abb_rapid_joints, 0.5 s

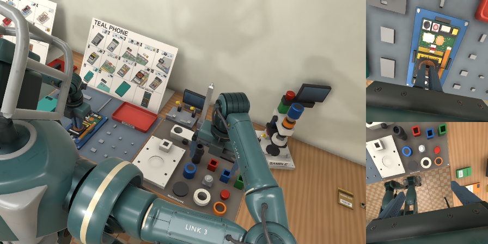R joints 5 105 17 123 -65 100 -144, 307 -368 1052, 0 0 -100, 0 -100 0, 110. L joints 90 47 -107 116 -98 75 -110, 394 179 818, 1 0 -100, 0 -100 0, 9. Torso joints 339. Base. Camera -194 -404 1675, 68 19 -71, 40 -91 14
T_ROB_R: MoveAbsJ [5.1,104.7,17.1,122.6,-65.3,100.0,-143.7], vmax, fine, tool0;
T_ROB_R: g_MoveTo 110.0;
T_ROB_L: MoveAbsJ [90.1,46.7,-107.4,115.5,-97.8,74.6,-110.3], vmax, fine, tool0;
T_ROB_L: g_MoveTo 8.7;
Set_torso [338.8];
Set_base [0.0,0.0,0.0];

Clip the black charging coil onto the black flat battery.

T_ROB_R: MoveAbsJ [5.1,104.9,17.2,122.5,-65.2,100.0,-143.7], vmax, fine, tool0;
T_ROB_L: MoveAbsJ [90.1,46.8,-107.3,115.5,-97.3,74.7,-110.6], vmax, fine, tool0;
T_ROB_L: g_MoveTo 24.0;
Set_base [-0.1,0.1,0.0];
